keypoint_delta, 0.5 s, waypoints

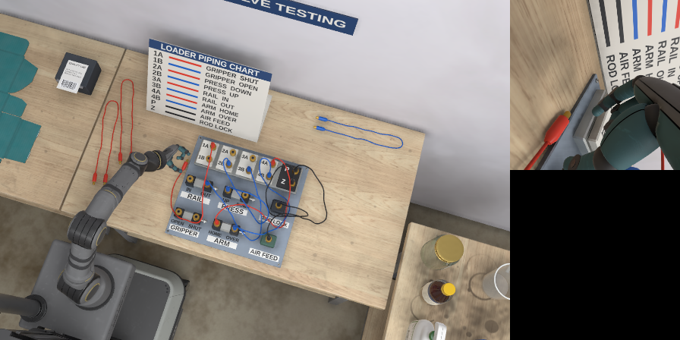R -216 1920 608, 53 82 -22, 38 0 92, 36, tips 12 6 104, 13 73 105, 5 36 62. Base. Camera 1957, 2 96 29, 100 -2 0

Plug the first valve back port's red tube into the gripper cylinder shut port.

R499533502497501496501501504t500499500i500500500m500500499 B500500500
